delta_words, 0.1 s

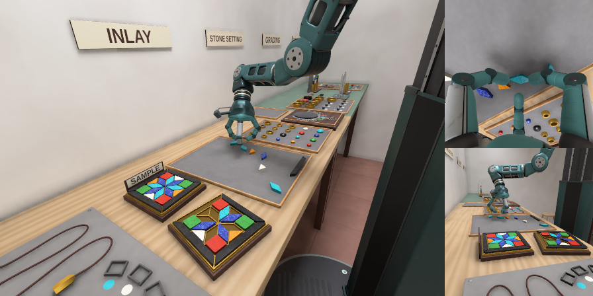R 57 313 736, -2 100 1, 21 0 98, 37, tips 0 -27 137, 23 13 137, -23 13 136. Base. Camera 352, -2 41 91, 100 5 0

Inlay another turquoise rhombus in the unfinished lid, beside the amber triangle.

R right 7 down 13 away 7 tipright 1 open 1t500500500i500500500m501500500 B500500500
